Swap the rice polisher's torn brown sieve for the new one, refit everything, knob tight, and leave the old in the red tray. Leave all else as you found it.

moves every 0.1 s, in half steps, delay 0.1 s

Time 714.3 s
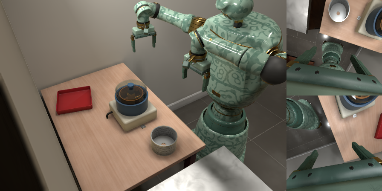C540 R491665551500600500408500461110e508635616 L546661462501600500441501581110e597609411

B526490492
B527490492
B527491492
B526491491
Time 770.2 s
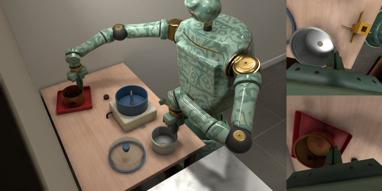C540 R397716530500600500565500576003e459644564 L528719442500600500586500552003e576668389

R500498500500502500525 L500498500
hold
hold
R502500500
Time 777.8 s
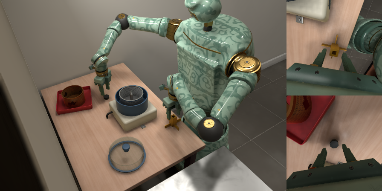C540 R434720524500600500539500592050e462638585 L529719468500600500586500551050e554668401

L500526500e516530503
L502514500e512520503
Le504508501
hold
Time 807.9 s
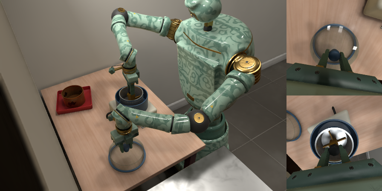C540 R475692490500600500464500593031e462621559 L471719419500600500586500552033e543667411

R500500500500592500500
R500500500500612500500
R500500500500614500500e498508502
R500500500500614500500
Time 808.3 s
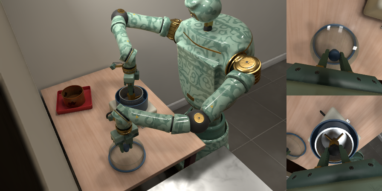C540 R475692490500600500516500599031e461623559 L471719419500600500586500552033e543667411

R500500500500614500500
R500500500500612500500
R500500500500614500500
R502500500500614500500
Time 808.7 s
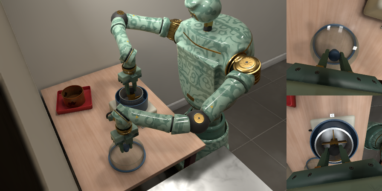C540 R475692490500600500584500554031e461625560 L471719419500600500586500552033e543667411

R502500500500614500500
R502500500500614500500
R502500500500614500500
R502500500500614500500
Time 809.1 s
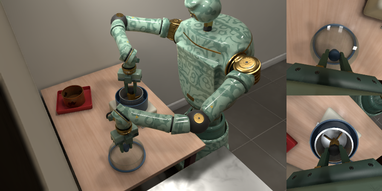C540 R475692490500600500596500474031e460629560 L471719419500600500586500552033e543667411

R502500500500614500500
R502500500502614500500
R502500500500614500500
R502500500500612500500
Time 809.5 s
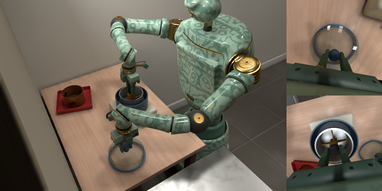C540 R475693490500600500545500411031e459633560 L471719419500600500586500552033e543667411

R502500500502612500500
R502500500500612500500
R502500500500614500500
R502500500502614498500
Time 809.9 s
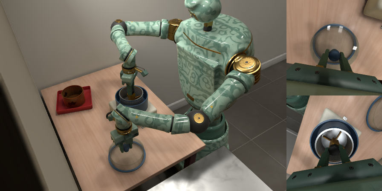C540 R475693490500600499464499407031e459638561 L471719419500600500586500552033e543667411

R502500500500614498500
R502500500500614500500
R502500500502606498513
R502500500500568498500
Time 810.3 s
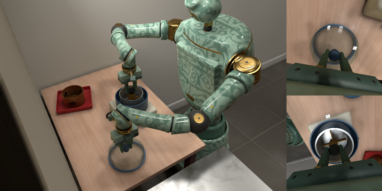C540 R475693490499600500407499464031e459643560 L471719419500600500586500552033e543667411

hold
R502500500500504500500
R500500500500492500500
R500500500500452500500
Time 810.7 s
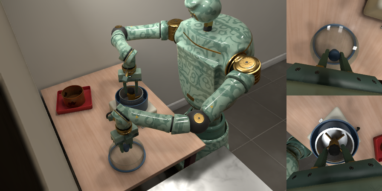C540 R475693490500600500400500494044e459646560 L471719419500600500586500552033e543667411

R500498500500412500500
R502498500500390500500
R502498500500386500500
R502498500500386500500
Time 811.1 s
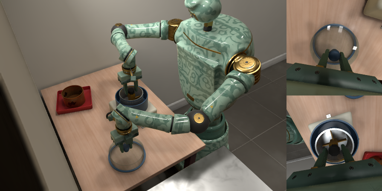C540 R475693490500600500412500453044e459642560 L471719419500600500586500552033e543667411

R500498500500386500500
R500498500498386500500
R500500500498386500500
R502500500500386500500
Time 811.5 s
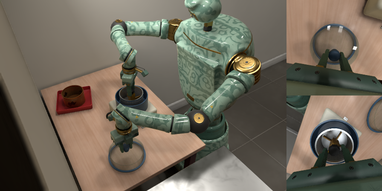C540 R475693490500600500487500401044e459637560 L471719419500600500586500552033e543667411

R502498500500386500500
R500498500500386500500
R500500502500386500500
R500498500500386500500
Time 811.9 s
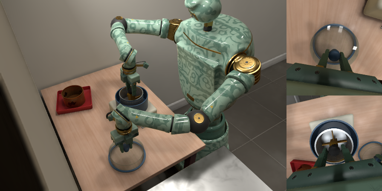C540 R475693490500600500564500423044e459632560 L471719419500600500586500552033e543667411

R502498500500386500500
R500498500500388500500
R500500500498386500500
R500498500498386498500e504480501
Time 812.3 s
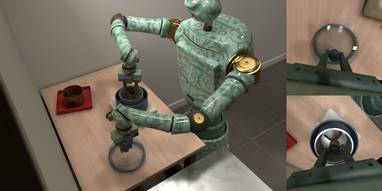C540 R475693490499600500600501497044e460628560 L471719419500600500586500552033e543667411

R502498500500386500500
R502498500500388500500
R502500500500386500500
R500500500500386500500
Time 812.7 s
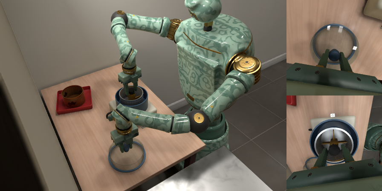C540 R475693490500600500569500572044e461624559 L471719419500600500586500552033e543667411

R500498500500386500500
R500498500500388500500
R500498500500394500500
R502500500500432500500
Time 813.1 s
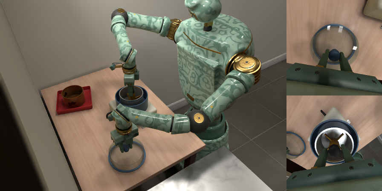C540 R475693490500600500503500600044e462622559 L471719419500600500586500552033e543667411

hold
hold
R500498500500500500460
R500498500500500500460
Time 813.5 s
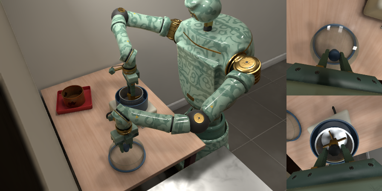C540 R475693490500600500463500593044e462621559 L471719419500600500586500552033e543667411

R500498500500500500462
hold
R500498500500508500500
R500498500500548500500
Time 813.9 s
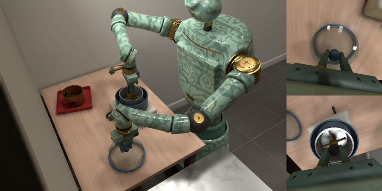C540 R475693490500600500463500593031e462621559 L471719419500600500586500552033e543667411

R500500500500590500500
R500500500500610500500
R500500500500612500500
R500500500500612500500
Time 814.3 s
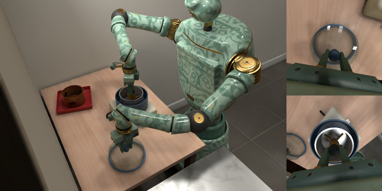C540 R475693490500600500516500599031e461623559 L471719419500600500586500552033e543667411

R502500500500612500500
R502500500500614500500
R502500500500614500500
R502500500500614500500e498510498
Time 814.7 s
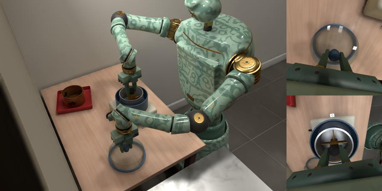C540 R475693490500600500584500554031e461626560 L471719419500600500586500552033e543667411

R502500500500614500500
R502500500502612500500
R502500500502614500500
R502500500500614500500
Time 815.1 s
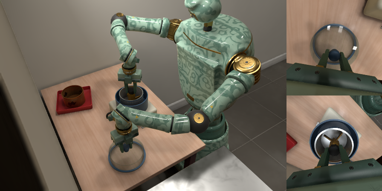C540 R475693490500600500599500485031e460629560 L471719419500600500586500552033e543667411

R502500500500614500500
R502500500500614500500
R502500500500612500500
R502500500502614500500
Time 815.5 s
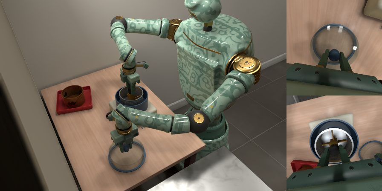C540 R475693490500600500546500411031e459633560 L471719419500600500586500552033e543667411

R502500500500616500500
R502500500500614500500
R502500500500614498500
R502500500500612498500
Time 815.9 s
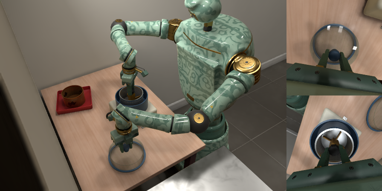C540 R475693490499600500464499407031e459638560 L471719419500600500586500552033e543667411

R502500500502610500500
R502500500500590500500
R502500500500568498500
R502500500500558498500
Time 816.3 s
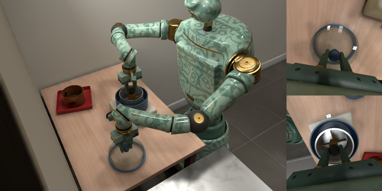C540 R475693490499600500410499457031e459642560 L471719419500600500586500552033e543667411

R502500500500556500500
R502500500500554500500
R502500500500550498500
R502500500500532498500
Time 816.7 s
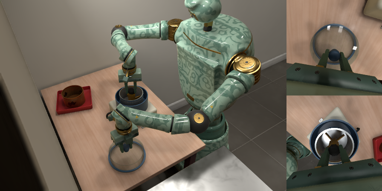C540 R475693490499600500400499497031e459645560 L471719419500600500586500552033e543667411

hold
R502500500500506500500
hold
R502500500500504500520 L502498500
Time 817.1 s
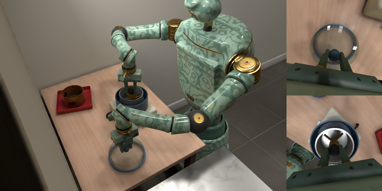C540 R475693490500600500400500509030e459646560 L471719419500600500586500552033e543667411

L502488500
L502472502
L500448508
R502496502500502500500 L502426517
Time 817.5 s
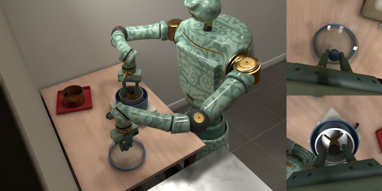C540 R475693490500600500401500510050e459646560 L471716419500600500586500552033e543666411

R502486502 L504412529
R500474502 L503404542
R493460513 L504404556
R485452530500500500530 L505408569
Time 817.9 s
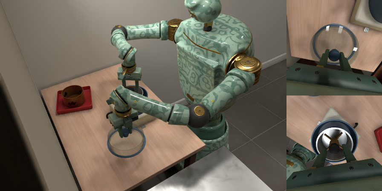C540 R475689490500600500401500511050e459645560 L471697426500600500585500552033e541657409

R475462556 L506414575
R462478578 L507418579
R456486589 L506428585
R453488592 L506438593
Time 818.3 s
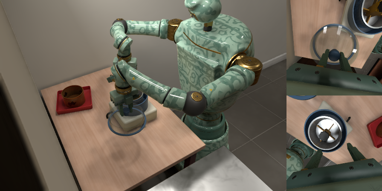C540 R470683500500600500401500511080e459640571 L472682439500600500586500552033e537644412

R453488594 L507450600
R454488596 L508460604
R454488596 L509478608
R453490592 L509492610e472490561
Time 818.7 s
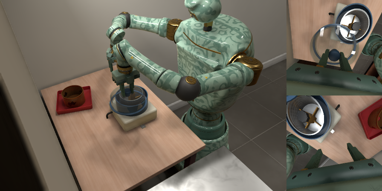C540 R458680523500600500401500511080e465639591 L474671462500600500585500552033e532634421

R457490585 L509500610
R463492576 L508506602
R474494554 L508528577
R485494531 L503548550
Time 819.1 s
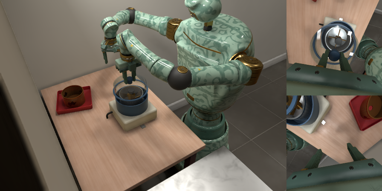C540 R449679540500600500401500511080e473638606 L475672485500600500585500552033e527632435

R493496513 L502548521
L501534506
L502514500
hold
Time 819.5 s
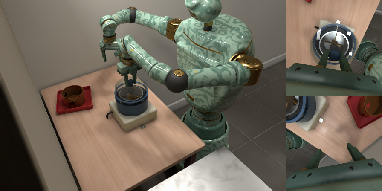C540 R448678543500600500401500511080e474638608 L475681489500600500585500552033e525638438

L502498500
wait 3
L502498498
hold
hold
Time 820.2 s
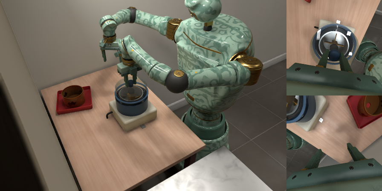C540 R448678543500600500401500511080e474638608 L475681489500600500585500552033e525638438

hold
L500498500
L500502498
L500508500
L502514500
L502516500
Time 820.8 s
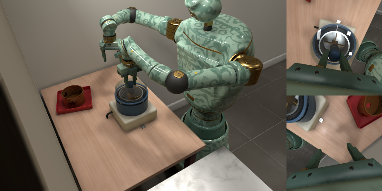C540 R448678543500600500401500511080e474638608 L475683489500600500585500552033e525639438

L502514500
L500506500
hold
L502498500
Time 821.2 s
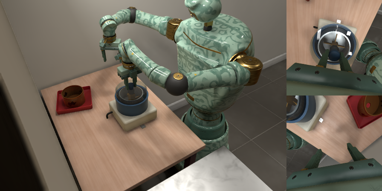C540 R448678543500600500401500511080e474638608 L475686489500600500585500552033e525641438

hold
L502500500500500500523
hold
hold
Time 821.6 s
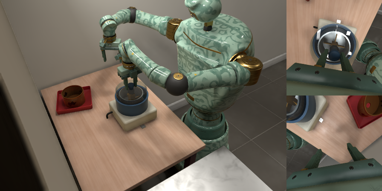C540 R448678543500600500401500511080e474638608 L475686489500600500585500552053e525641438

hold
L500496500
L500486500
L502472498
L511454488
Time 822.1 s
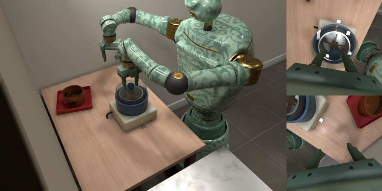C540 R448678543500600500401500511080e474638608 L475684489500600500585500552056e525640438

L522444474500500500524
L542452450e523472440
L559468429e534484417
L568476415
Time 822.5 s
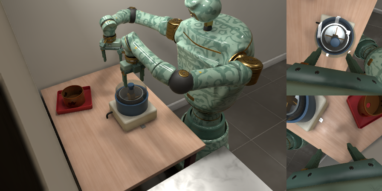C540 R448678543500600500401500511080e474638608 L481674482499600500585501552080e528634431

L570478413
L569482419
L563484426
L547488445e544496450
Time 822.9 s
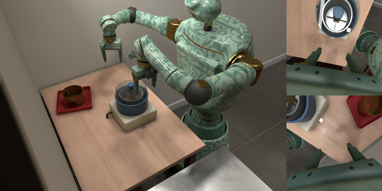C540 R448678543500600500401500511080e474638608 L495670464499600500585501552080e539630411

L528492465
L514496485
hold
hold
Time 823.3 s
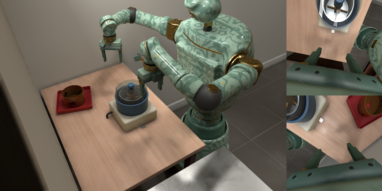C540 R448678543500600500401500511080e474638608 L500668458500600500586500552080e546630404

hold
hold
hold
hold
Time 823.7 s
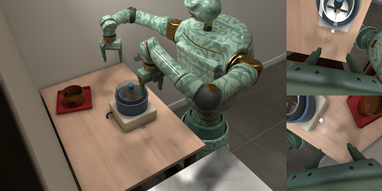C540 R448678543500600500401500511080e474638608 L500668458500600500585500552080e546630404

hold
hold
hold
hold
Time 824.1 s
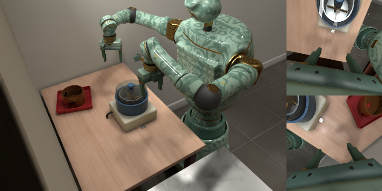C540 R448678543500600500401500511080e474638608 L500668458500600500585500552080e546630404

done
